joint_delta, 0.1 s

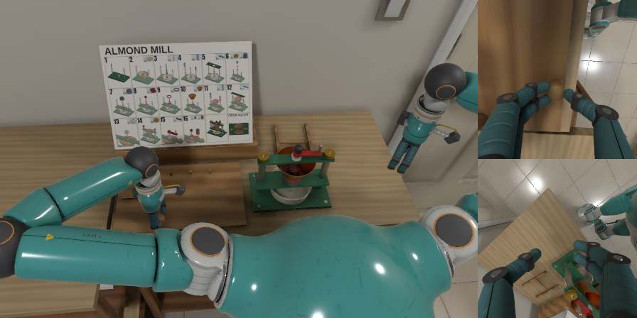R joints 128 99 -64 133 125 -102 -76, 333 -261 224, 0 0 -100, -80 59 0, 50, tips 0 -34 145, 12 33 146, -12 33 147. L joints 106 121 -84 143 -81 74 -134, 312 358 53, 0 0 -100, -100 0 0, 19, tips 0 18 145, 12 -19 146, -12 -17 147. Torso joints 370. Base. Camera -191 207 890, 63 -8 -77, -9 -100 2

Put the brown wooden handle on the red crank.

R500500500500500500500501t500500500i500500500m500500500 L513505519499524521497485t500491497i500505499m500508497 B500500500
